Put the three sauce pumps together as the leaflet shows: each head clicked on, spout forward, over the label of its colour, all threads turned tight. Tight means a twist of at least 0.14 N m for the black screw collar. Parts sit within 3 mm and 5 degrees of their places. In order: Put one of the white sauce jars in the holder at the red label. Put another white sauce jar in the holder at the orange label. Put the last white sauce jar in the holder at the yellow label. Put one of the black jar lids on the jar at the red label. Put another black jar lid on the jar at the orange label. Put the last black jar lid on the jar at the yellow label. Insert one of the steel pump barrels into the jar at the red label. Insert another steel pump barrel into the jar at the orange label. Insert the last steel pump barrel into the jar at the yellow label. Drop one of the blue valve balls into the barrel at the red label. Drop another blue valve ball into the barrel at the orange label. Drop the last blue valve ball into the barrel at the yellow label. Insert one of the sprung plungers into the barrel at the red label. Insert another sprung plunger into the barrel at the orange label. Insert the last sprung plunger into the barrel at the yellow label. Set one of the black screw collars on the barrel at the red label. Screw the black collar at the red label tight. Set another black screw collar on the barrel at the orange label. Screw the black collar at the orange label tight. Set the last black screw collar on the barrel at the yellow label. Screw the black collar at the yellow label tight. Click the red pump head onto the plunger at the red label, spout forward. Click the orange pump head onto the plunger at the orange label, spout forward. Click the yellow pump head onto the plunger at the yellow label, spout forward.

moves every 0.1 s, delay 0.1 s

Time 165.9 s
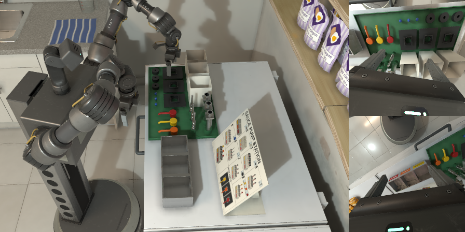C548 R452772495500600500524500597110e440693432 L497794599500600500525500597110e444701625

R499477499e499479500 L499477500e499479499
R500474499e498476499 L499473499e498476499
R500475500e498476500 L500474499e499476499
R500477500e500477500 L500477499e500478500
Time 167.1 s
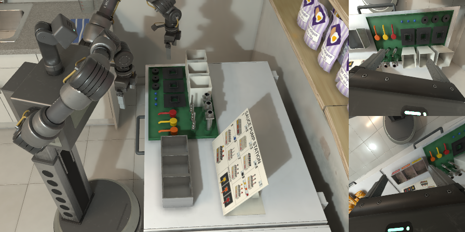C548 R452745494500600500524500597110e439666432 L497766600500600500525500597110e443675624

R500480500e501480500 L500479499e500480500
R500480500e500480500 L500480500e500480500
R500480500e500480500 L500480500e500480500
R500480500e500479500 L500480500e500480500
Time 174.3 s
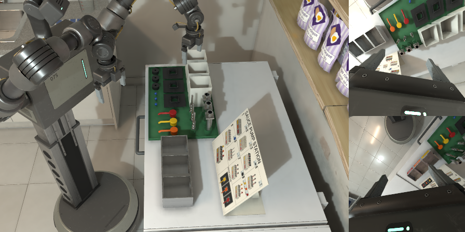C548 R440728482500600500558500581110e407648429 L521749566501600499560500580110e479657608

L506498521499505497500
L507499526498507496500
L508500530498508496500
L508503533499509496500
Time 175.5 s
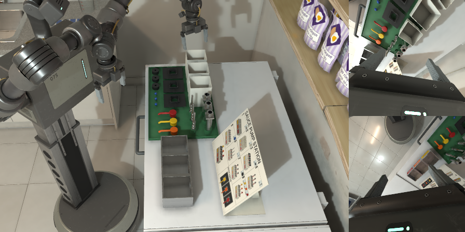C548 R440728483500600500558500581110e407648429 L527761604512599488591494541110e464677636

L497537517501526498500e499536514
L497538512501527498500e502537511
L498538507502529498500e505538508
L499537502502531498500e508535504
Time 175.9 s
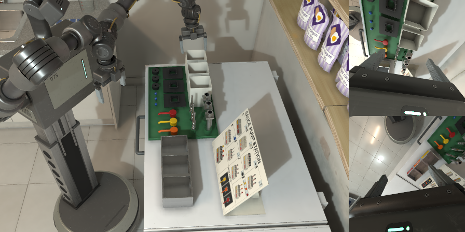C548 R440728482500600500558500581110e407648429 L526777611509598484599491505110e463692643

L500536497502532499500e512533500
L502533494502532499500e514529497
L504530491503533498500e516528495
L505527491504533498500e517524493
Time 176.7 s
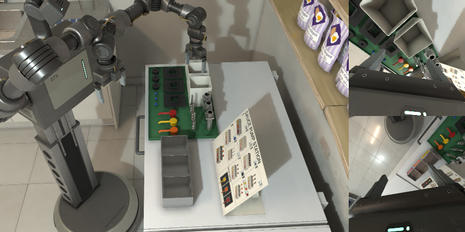C548 R440728482500600500558500581110e406648429 L529801606500599488563490423110e475714639

L509508494505527498500e516505487
L509505495505524498500
L510502497504521498500
L508500498504519499500
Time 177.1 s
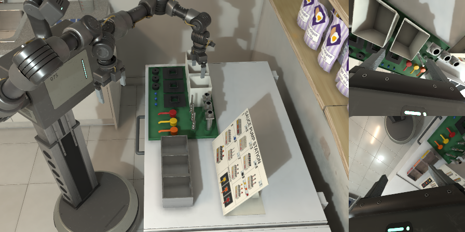C548 R440728482500600500558500581110e407647429 L533804603500600494530494405110e482717634

L507500499504516499500
L506499499503512499500e507500494
L505499500502509500500e505499496
L503499500502506500500e503499497
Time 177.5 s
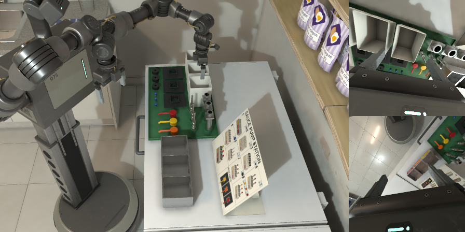C548 R440728482500600500558500581110e407647429 L536804603500600499509499400110e485718631

L501499500501503500500
hold
hold
L500512500
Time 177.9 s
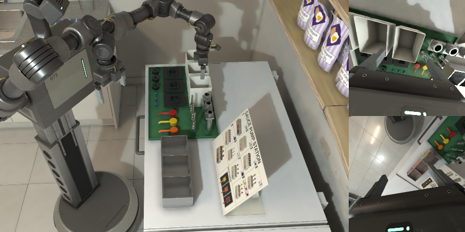C548 R440728482500600500558500581110e407647429 L537803603500600500505500400110e486717630

L500525499
L500536499
L501538499
L500530501
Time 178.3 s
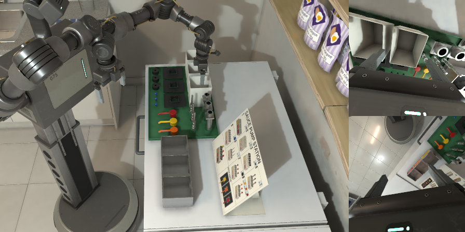C548 R440728482500600500558500581110e407647429 L537814603499600500505500400110e488719629

L500519500
L499514500
L499514499
L500515500
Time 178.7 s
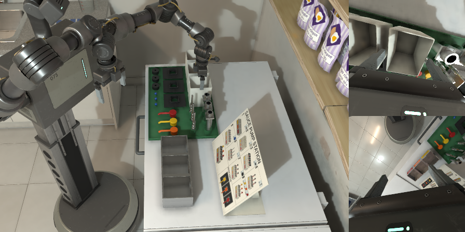C548 R440728482500600500558500581110e407647429 L537823603500600500505500400110e490723626

L501514500
L500509500
hold
hold
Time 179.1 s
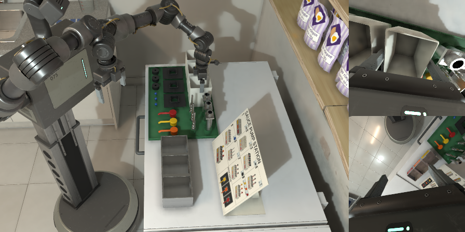C548 R440728482500600500558500581110e407647429 L537828603500600500505500400110e491725625

L499499500500500500487
hold
hold
hold
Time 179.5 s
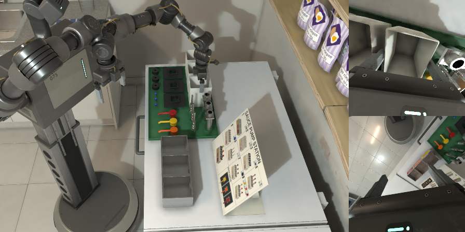C548 R440728482500600500558500581110e407647429 L537828603500600500505500400110e491725625

hold
hold
hold
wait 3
L496488500
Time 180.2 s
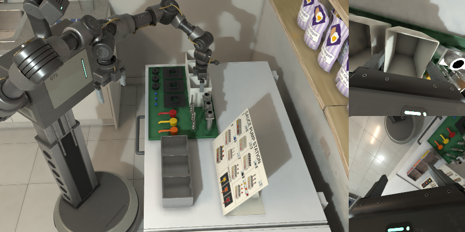C548 R440728482500600500558500581110e407647429 L537828603500600500505500400102e491725625

L490476499
L474472498
L456476497
L445481496
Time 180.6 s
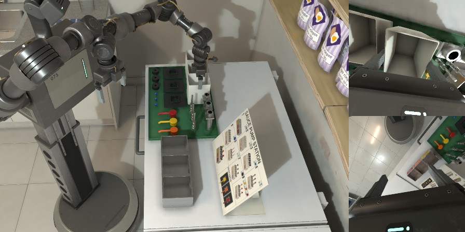C548 R441728482500600500558500581110e407647429 L532821603500600500505500400102e487721629

L443485491
L447489482
L453490471
L465491459
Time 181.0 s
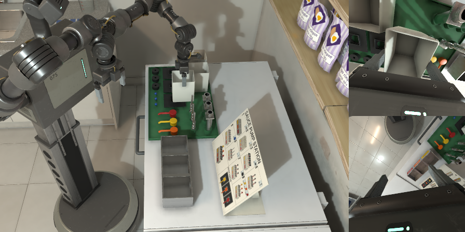C548 R440728483500600500558500581110e407647429 L510814599500600500505500400102e476715639

L476491450
L488490444
L496490442
L500490441e543514457
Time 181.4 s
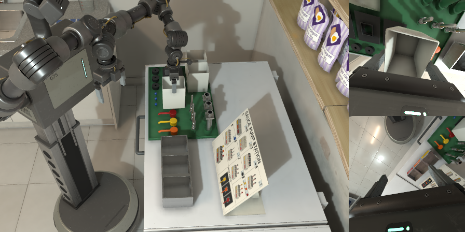C548 R440728482500600500558500581110e407647429 L499811581500600500505500400102e483718633

L501490441e543508451
L502489441e542498446
L501490442e538492444
L501490442e535483438
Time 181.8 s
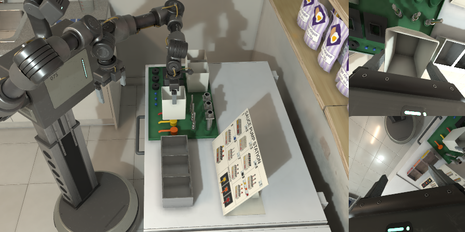C548 R440728483500600500558500581110e407647429 L499807556499600500505500400102e500722613

L500491442e530477437
L501493443e523474434
L501495443e517478434
L501497442e512487436
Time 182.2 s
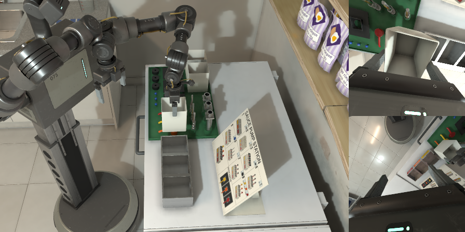C548 R440728482500600500558500581110e407647429 L499803532499600500505500400102e513713587

L501498442e508494442
L501499442
L501500443
L501499442499500499500
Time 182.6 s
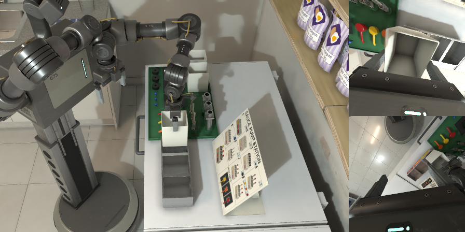C548 R440728482500600500558500581110e407647429 L500803508499600501505501400102e516710561

L500499441e493499445
L500499442e488490443
L501498442e485490444
L502498442e482496446
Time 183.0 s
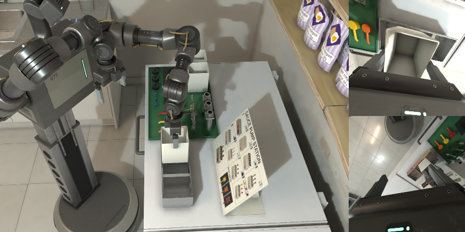C548 R440728482500600500558500581110e407647429 L500803484500600500505500400102e513709538

L501499442
L501502443
L501501445
L501502453
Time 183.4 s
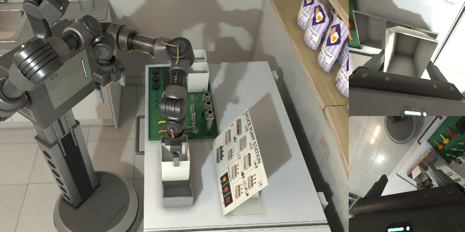C548 R440728482500600500558500581110e407647429 L500803460500600500505500400102e505709515

L501502465
L500501482
L500500495
hold
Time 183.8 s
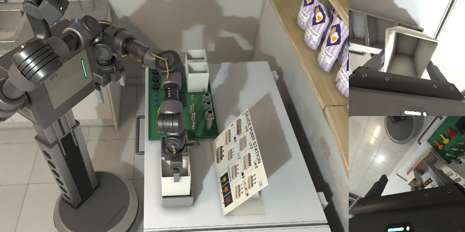C548 R440728482500600500558500581110e407647429 L500804444500600500505500400102e495711501

L501499502
hold
hold
L502501500
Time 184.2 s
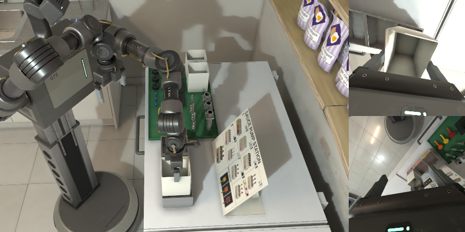C548 R440728483500600500558500581110e407647429 L501804445500600500505500400102e495711501

L505504501
L505508502
L503512502
L501521501
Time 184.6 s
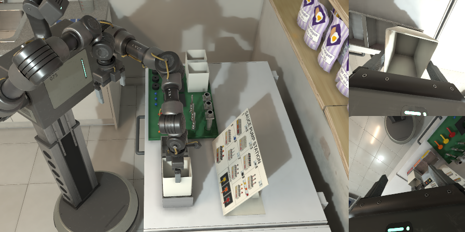C548 R440728482500600500558500581110e407647429 L502806445500600500505500400102e495713501

L500531500
L499538500
L499538500
L499528500
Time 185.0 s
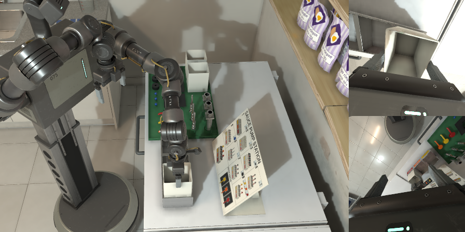C548 R440728482500600500558500581110e407647429 L503818445500600500505500400102e494721500

L500515500
L500505500
hold
hold
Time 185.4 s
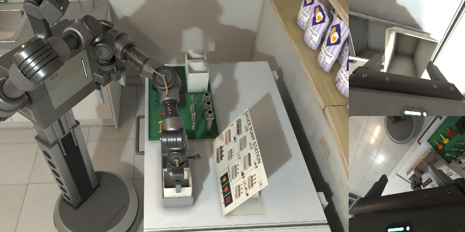C548 R440728482500600500558500581110e407647429 L503826445500600500505500400102e492728499

hold
L500500500500500500510
hold
hold
hold
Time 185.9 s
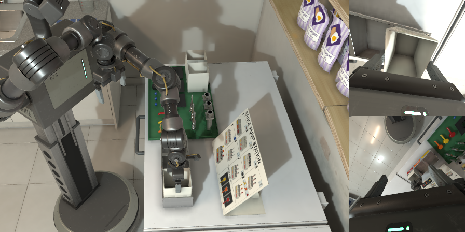C548 R440728482500600500558500581110e407647429 L502826445500600500505500400107e492728498

L500498500
L500488500
L500476502
L502469515e518472517
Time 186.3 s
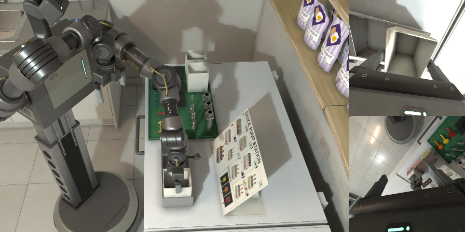C548 R440728482500600500558500581110e407647429 L502825445500600500505500400110e492726499

L505469531
L508480546
L509492554
L510500558
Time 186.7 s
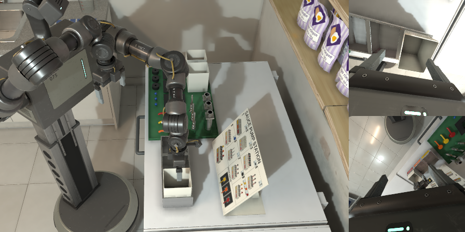C548 R440728482500600500558500581110e407647429 L504813456501600500505500400110e502716511

L510501556
L509502556
L508501555
L508501557e511495552
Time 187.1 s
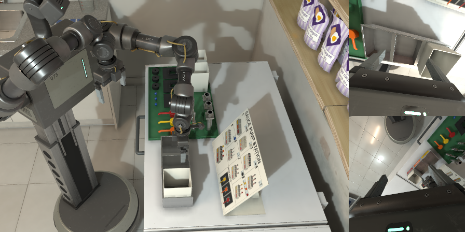C548 R440728482500600500558500581110e407647429 L509814479500600499505499400110e512715533

L509502556e508493550
L510502556e505495551
L509502556
L509502557
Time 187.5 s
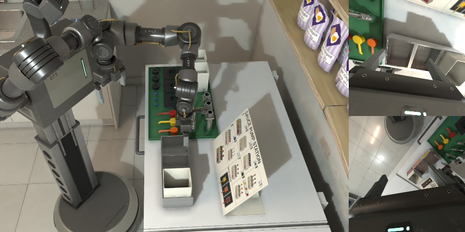C548 R440728482500600500558500581110e407647429 L512814503500600499505499400110e516713555

L509501556
L509501557
L509501556
L509502555e486506553
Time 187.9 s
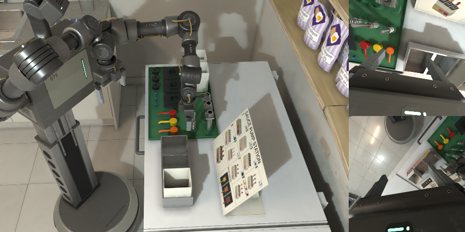C548 R440728482500600500558500581110e407647429 L517815526500600499505499400110e515713578

L509502556e482506552
L509502557
L509501555
L509501555
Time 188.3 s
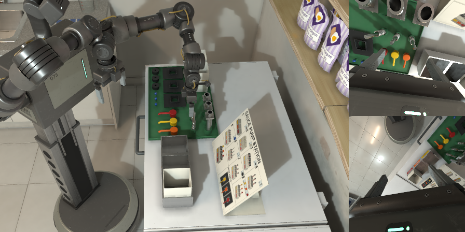C548 R440728482500600500558500581110e407647429 L521816549500600499505499400110e508715600

L509502556501500500500
L509502556
L509502556
L509501555
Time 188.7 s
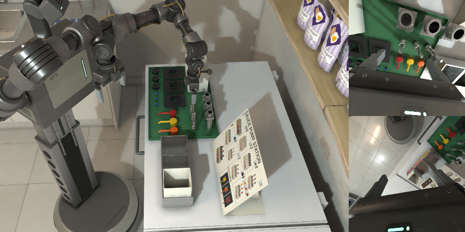C548 R440728482500600500558500581110e407647429 L525816573500600500505500400110e498716617

L509501556
L509501555
L509502555
L509502556
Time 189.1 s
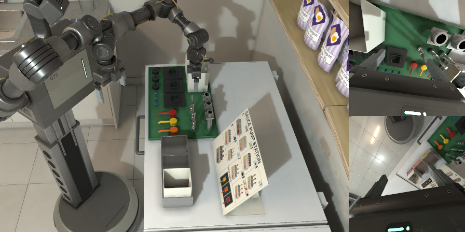C548 R440728482500600500558500581110e407647429 L529817596500600500505500400110e487718629

L509502556
L509501555
L509501554
L508501545
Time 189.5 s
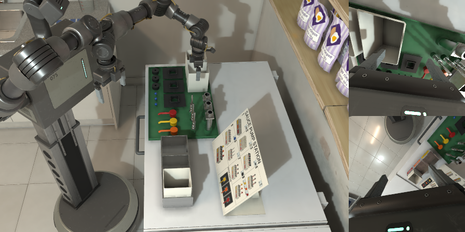C548 R440728482500600500558500581110e407647429 L533818619500600500505500400110e482718634

L506501533
L503500518
hold
hold
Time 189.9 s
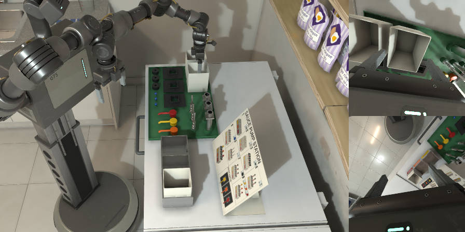C548 R440728483500600500558500581110e407647429 L535818634500600500505500400110e481719634

hold
hold
hold
L500504500
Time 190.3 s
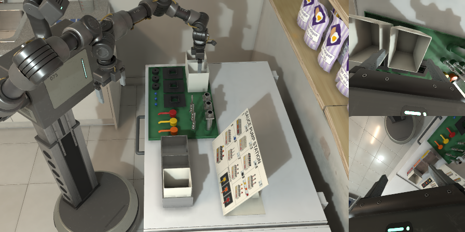C548 R440728482500600500558500581110e407647429 L535818634500600500505500400110e481719634

L500507500
L500509500
L500509500
L500512500
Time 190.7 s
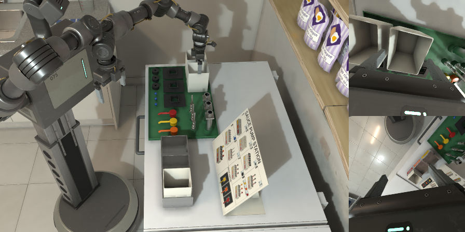C548 R440728482500600500558500581110e407647429 L535821634500600500505500400110e482719633

L500515500
L500514499
L500511499
hold
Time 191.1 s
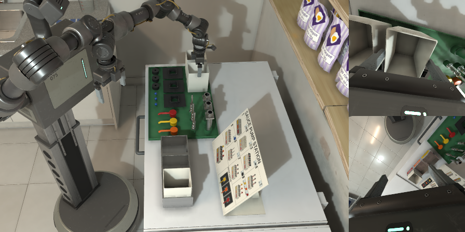C548 R440728482500600500558500581110e407647429 L535827634500600500505500400110e485720631

hold
L499500500
L499500500500500500487
hold
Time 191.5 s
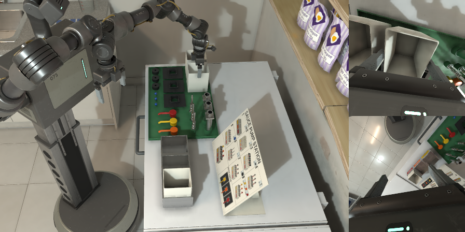C548 R440728482500600500558500581110e407647429 L535828634500600500505500400110e485721631

hold
hold
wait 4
L498488498
L494477493
